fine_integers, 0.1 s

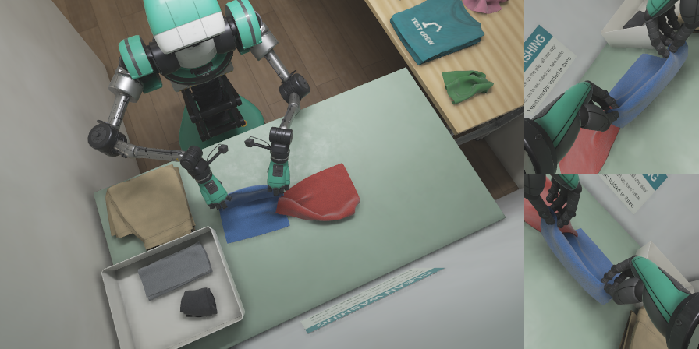R 636 -111 103, 5 1 -100, 98 18 5, 0, tips 20 47 122, 31 56 125, 4 55 124, -12 51 122, -27 53 109. L 665 72 104, 4 -3 -100, -89 46 -5, 0, tips 18 -44 122, 23 -60 126, 4 -58 125, -13 -53 122, -28 -55 109. Base. Camera 924 -56 1206, -27 9 -96, 39 92 -2
63603,-11143,10300,19924,23887,633,0,2028,4697,12157,3072,5557,12546,367,5460,12368,-1247,5096,12186,-2719,5278,10937,66531,7235,10449,-16213,26631,-747,0,1758,-4430,12213,2263,-5975,12593,358,-5833,12528,-1274,-5259,12175,-2788,-5477,10932,0,0,0

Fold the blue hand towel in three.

64820,-11432,11050,19820,23973,630,0,1974,7182,10747,1926,3782,11756,429,4829,12061,-1247,5088,12186,-2726,5271,10937,67570,7025,11198,-16196,26608,-757,0,1948,-7085,10769,2005,-3965,11772,436,-4804,12041,-1274,-5247,12173,-2781,-5520,10933,-7,-2,0
